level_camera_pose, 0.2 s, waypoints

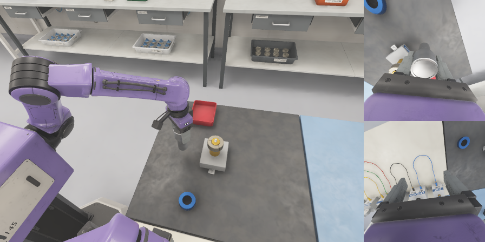R -78 449 23, 0 100 0, 33 0 94, 94. L -45 612 453, 0 100 0, -54 0 84, 53. Base. Camera 756, -5 76 64, 100 7 0
R480612256500600500533500594094 L489653363500600500446500584053 B500500500

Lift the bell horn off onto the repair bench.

L484661364500600500484500599043
